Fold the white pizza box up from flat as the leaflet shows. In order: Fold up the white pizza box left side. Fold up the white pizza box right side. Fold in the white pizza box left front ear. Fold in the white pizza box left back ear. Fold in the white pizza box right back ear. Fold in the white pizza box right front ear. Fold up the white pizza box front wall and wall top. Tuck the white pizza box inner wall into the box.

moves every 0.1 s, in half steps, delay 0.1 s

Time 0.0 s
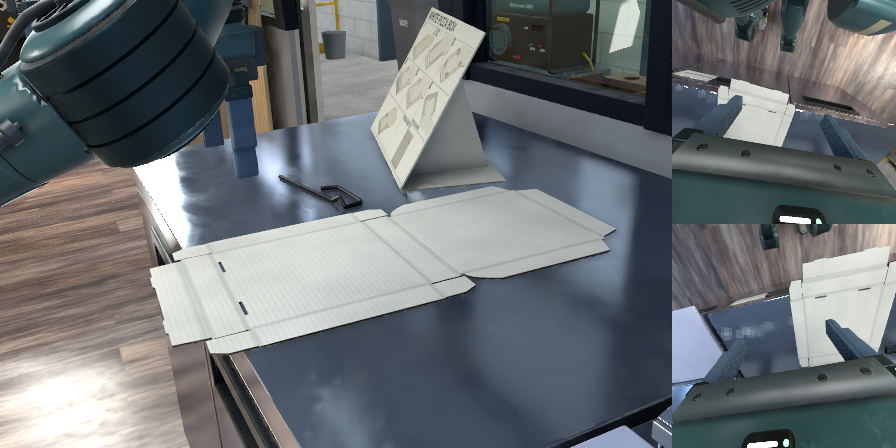C523 R469551416499600500460500592110e471514343 L409534460499600501460499592110e364494518

hold
R502506505 L509508505
R505516510 L522522515
R508530518500502500500 L540540526500502500500
R510542525 L555556536
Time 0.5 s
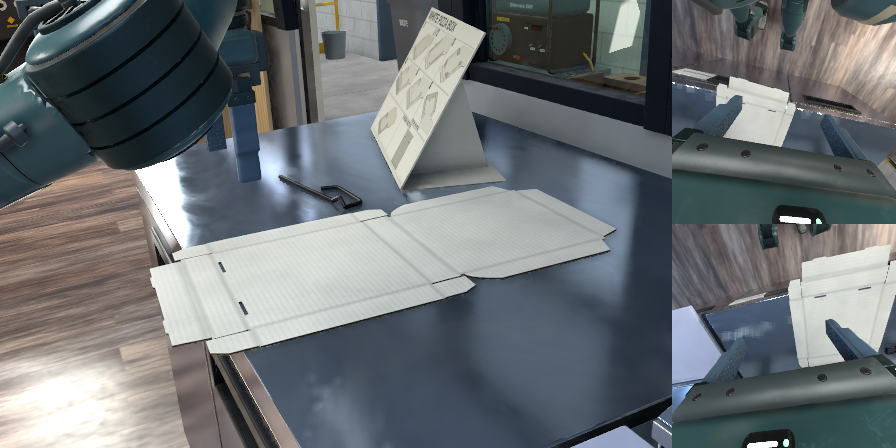C523 R470553417500600500460500592110e471515344 L412537462499600501461499592110e365495519

R510548531502504501500 L565566542498502499500e527532519
R511552534 L570572546498504499500e528532517
R513556535500504500500 L572576548e533534515
R513556533 L573578549501502498500e536536513
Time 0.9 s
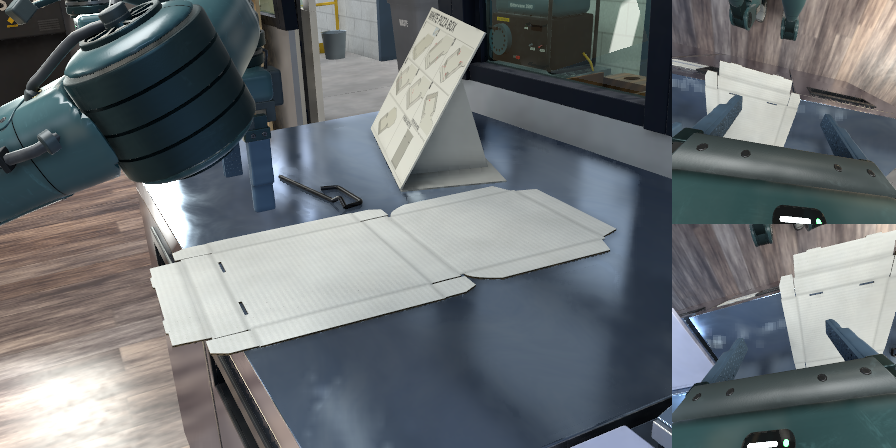C523 R472564424499600501462499593110e473519348 L426551471499600499463500593110e371501523

R513556533503504499500 L574578547501502498500e537536510
R512558530 L572580546499504497500e538538508
R509560527 L568582545e538538506
R509562522500502500500 L565586542501502498500e539540504
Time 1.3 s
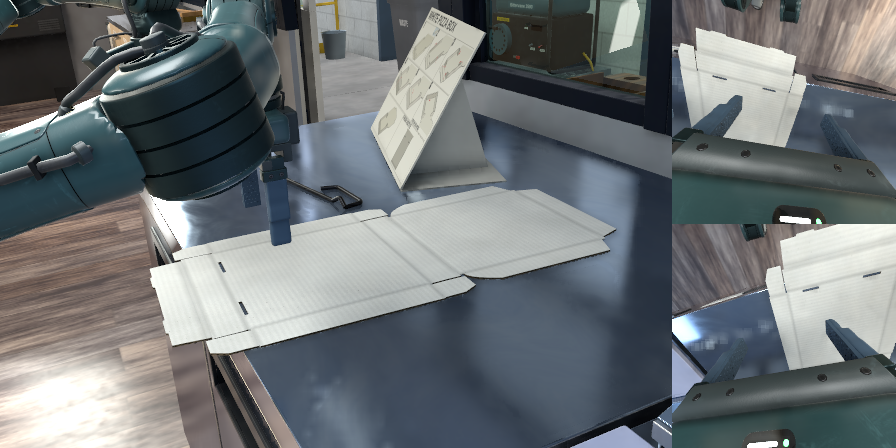C523 R474576431499600501464499593110e475524354 L442568481500600499464501593110e379509525

R507560520 L559588537501502498500e540542502
R507554515500502500500 L549584529e534538500
R504544512 L536570522499502497500e526530499
R502534507 L526554516
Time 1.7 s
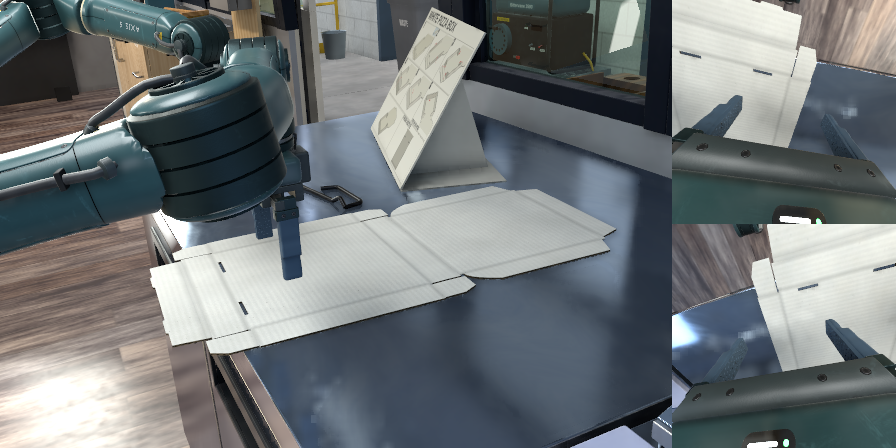C523 R476589434499600501465499594110e476530358 L453586489500600498465501594110e388518525

R502520505 L515532510
L505514504
hold
hold
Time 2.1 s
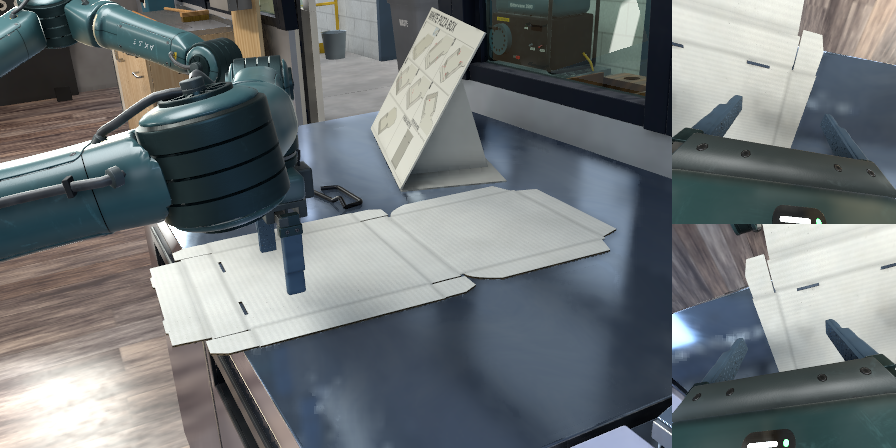C523 R476592435499600501465499594110e477532359 L456592491501600498466502594110e390521525

hold
R502504501 L504502501
R515524506502500501500 L517520506
R528548511504500501500 L530540511498500499500
R536566513506500502500 L536560512496500499500
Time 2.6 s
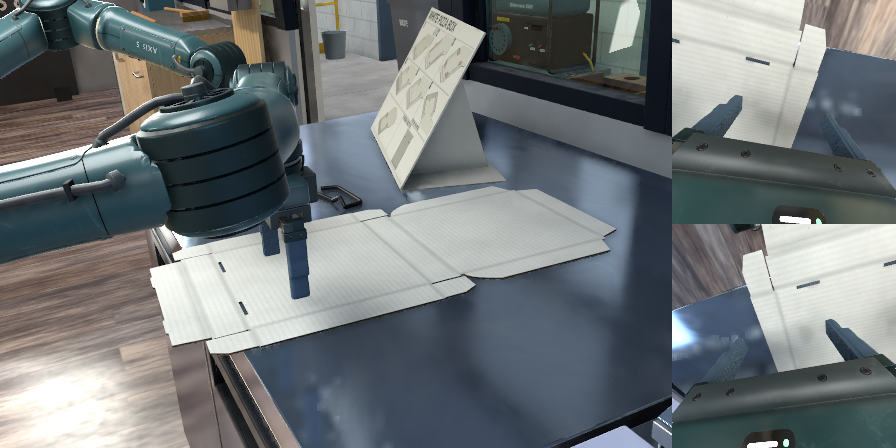C523 R478595436499600502465498594110e477533360 L458595491501600498466502594110e392522525

R533570515506500502500 L534566511494500498500
R524558511 L522558508
R512542507 L511542504
R506528502 L504528501
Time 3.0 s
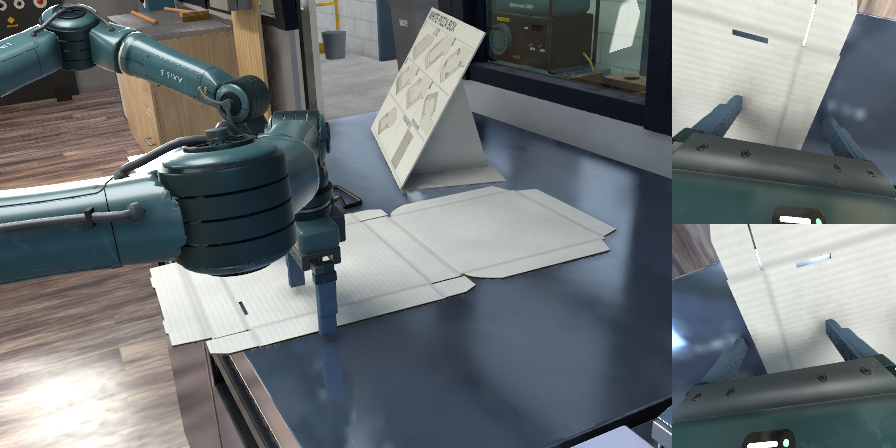C523 R484609439498600505465495594110e478541361 L464607493501600495466505594110e397530524

R502522501 L502532501
R502524501
hold
hold
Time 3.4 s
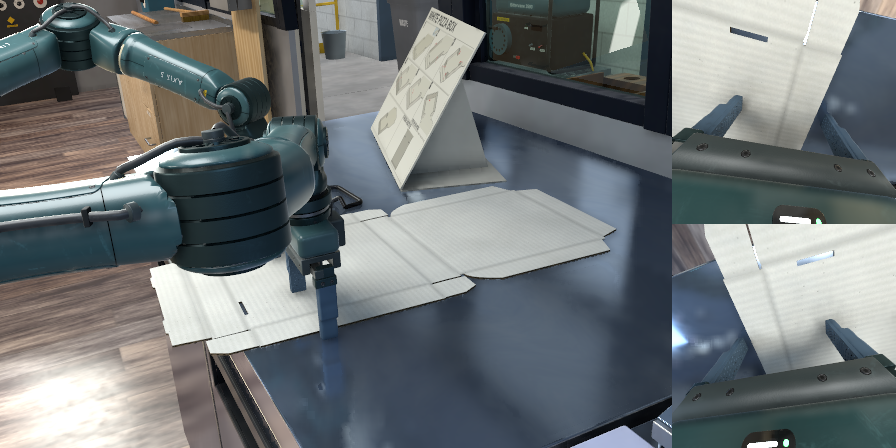C523 R484610439499600503465497594109e478542363 L464607493501600498465502594110e399530523

hold
R498516512 L506520489
R494510521 L510510478e506500496
R491510535 L515508465493500497500e512500492
R488510538 L517510461e514504490
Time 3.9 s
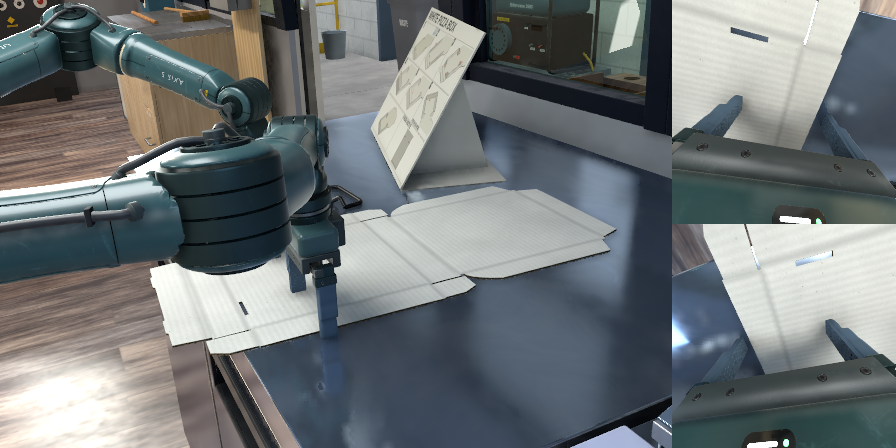C523 R484610440499600502465497594110e477542364 L465607493501600498465502594110e399530522

R489512530502500501500 L511510470496502499500e514504490
R489512528498500499500 L511512472500502500500e518498486
R489510530494500498500 L511508470506502502500
R488508532491500496500 L512506468509502504500
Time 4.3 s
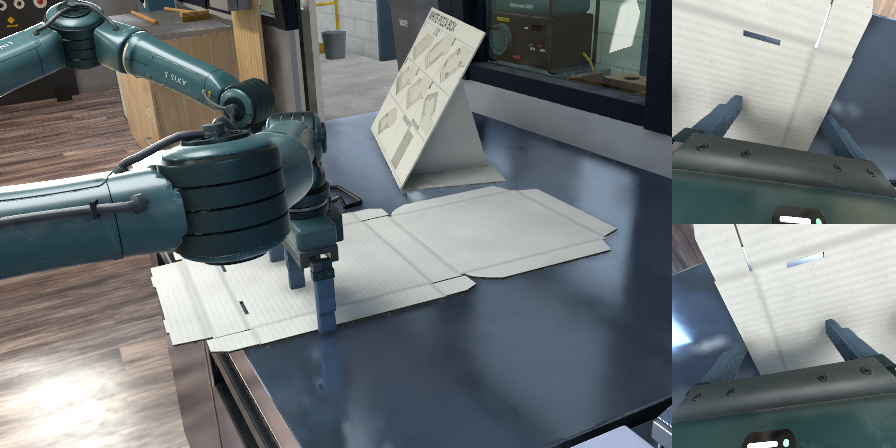C523 R483609441500600500466500594110e477542368 L466607491500600500465500594110e401529521

R487506534487500495500 L513504466513502505500
R487506536487500495500 L513504464513502505500
R485508535493500497500
L512512468
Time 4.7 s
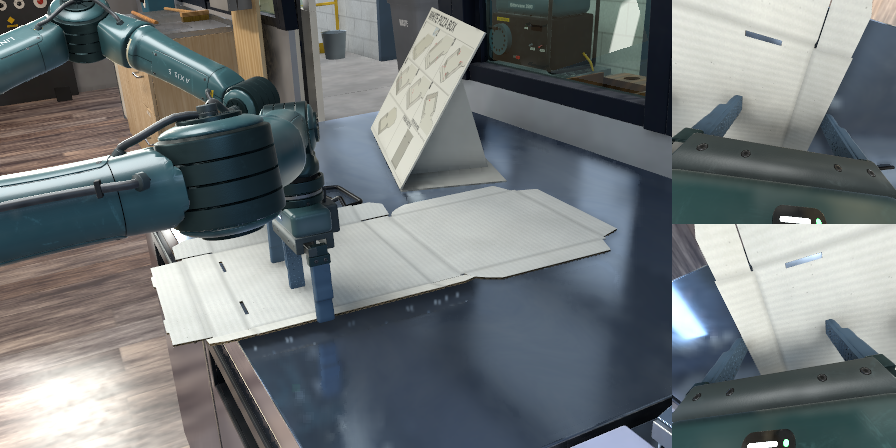C523 R483608442504599489466512593110e475540374 L466605490496599512465488593110e406526516

hold
R486516531506498502500 L511514470494502498500
hold
hold
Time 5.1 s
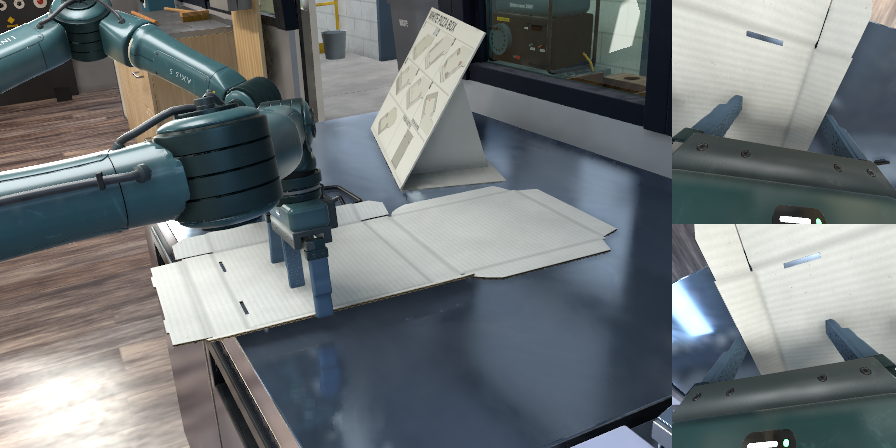C523 R483607442505599486467515593110e475539376 L466605490495599514465485593110e406526515

R497504507511498504500 L505502491486502497500
R504496489517498506500 L500492513479502494500
R506500485 L498496516476502491500
R502510490 L493504512480500490500
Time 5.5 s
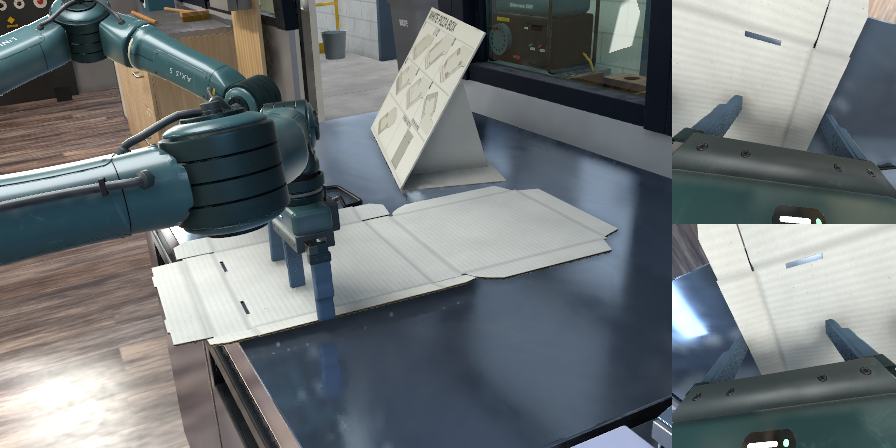C523 R484607442503600491465509593110e476539372 L466604491497600507466492594110e403526518

R498522499e500502500 L495518502485500494500
R500528500 L501520498491500496500
R501526498 L507512488
L510504480
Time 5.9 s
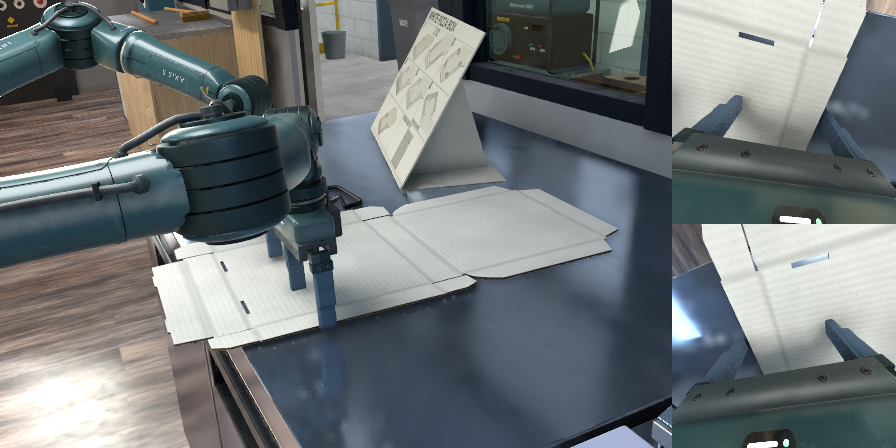C523 R484608440502600495465506594109e476539370 L465606492502600496466505594110e399530523

L509494482497500501500
L508484484494500500500
L509476482493500497500
R501522498 L510476478493502497500
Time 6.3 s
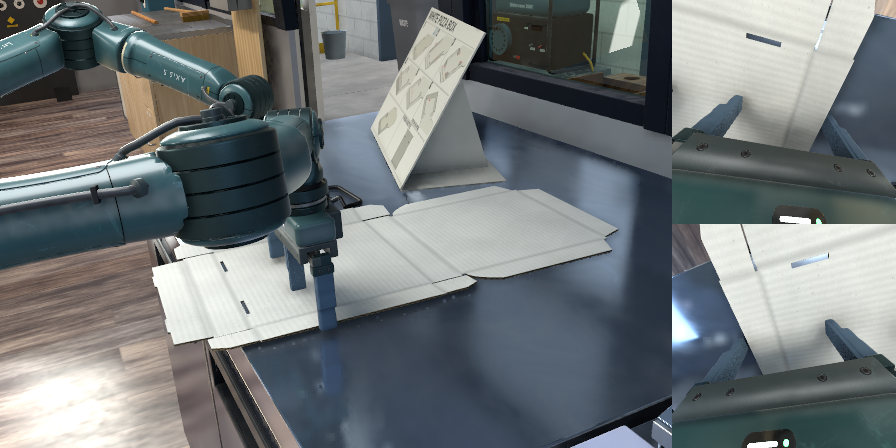C523 R484609440502600496465504594109e477540369 L466605491502600495465505594110e399529522

L511478476493502497500
L512478473
L514478469493500497500
R501522498491502496500 L513482466
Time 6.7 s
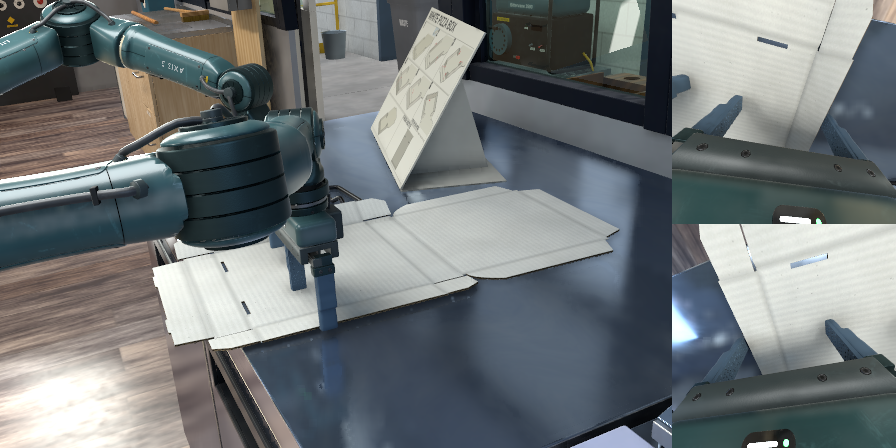C523 R484609440501600497465504594109e477540368 L467601489503600493466507594110e399528522

L513490464493502497500e510494491
L514496463493502497500e513492488
L515500465490500498500e512498490
L513504471e508506495
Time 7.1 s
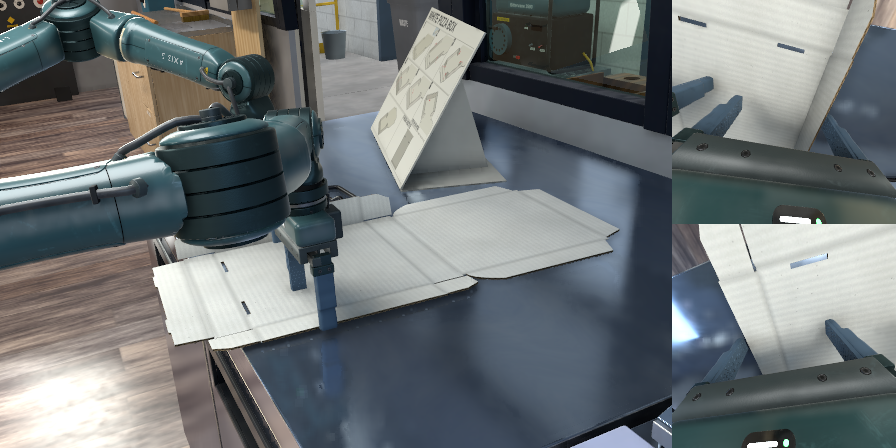C523 R484609440502600496465504594109e477540369 L469597483504599491466510594110e401526520

R501522498 L512506475493500497500
L509510476493502497500
L508514478493502497500
L510516480492500499500
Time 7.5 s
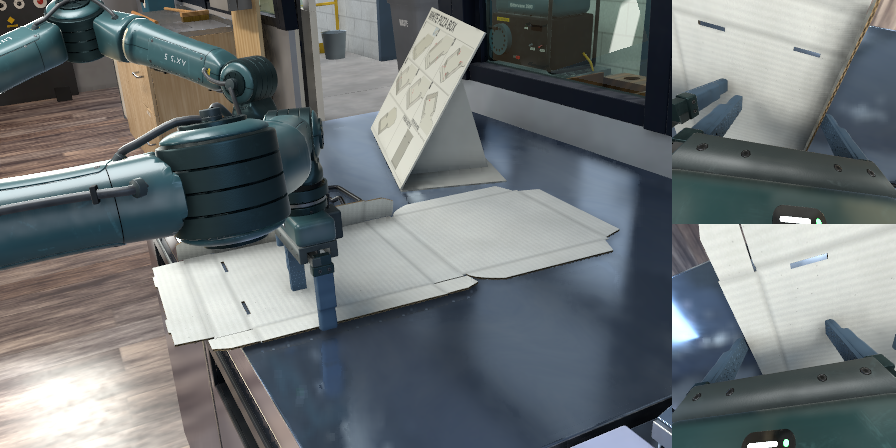C523 R484609440502600496465504594109e477540369 L470597479505599488466513593110e403527519

L508518484
L507518488494500498500
hold
hold
